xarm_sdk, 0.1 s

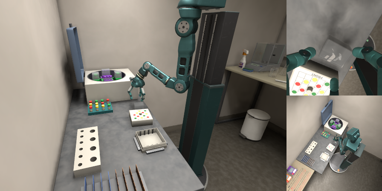R 309 -178 103, 0 0 -100, -99 11 0, 77, tips 0 -47 153, 40 23 153, -41 23 153. Base. Camera 568 846 610, -25 -87 -42, -96 27 3
arm.set_servo_cartesian([309.4, -177.7, 102.7, 179.9, 0.2, -96.2])
arm.set_gripper_position(444)
arm.move_thumb(0.0, -47.2, 152.6)
arm.move_index(40.4, 23.3, 152.8)
arm.move_middle(-40.6, 23.5, 152.9)
base.move(0.0, 0.0, 0.0)

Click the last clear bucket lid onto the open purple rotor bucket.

arm.set_servo_cartesian([307.9, -171.4, 74.6, 180.0, 0.4, -96.0])
arm.set_gripper_position(445)
arm.move_thumb(0.0, -47.4, 152.6)
arm.move_index(40.4, 23.4, 152.7)
arm.move_middle(-40.7, 23.4, 152.8)
